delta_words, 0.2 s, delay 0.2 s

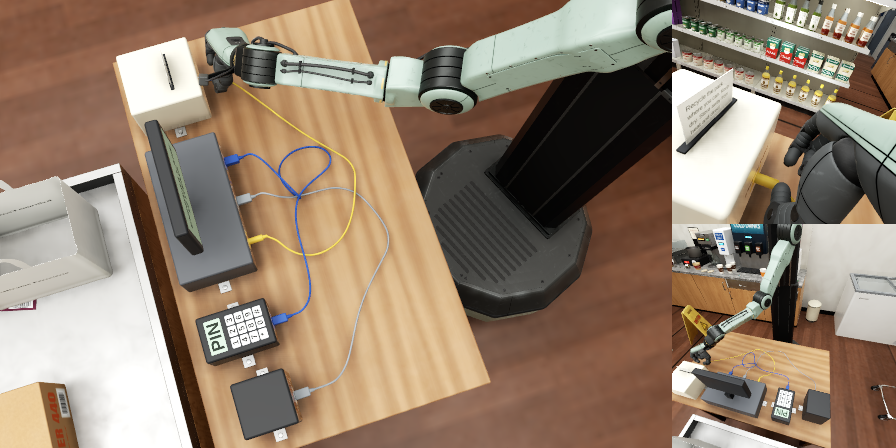R -258 1364 695, -33 94 -9, -26 0 96, 12, tips 22 34 129, 23 78 130, 8 52 89, -13 49 79. Base. Camera 1423, 0 97 25, 100 0 0

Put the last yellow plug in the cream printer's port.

R right 51 up 50 away 18 open 22t497484507i497516507m499501500r500500500 B500500500
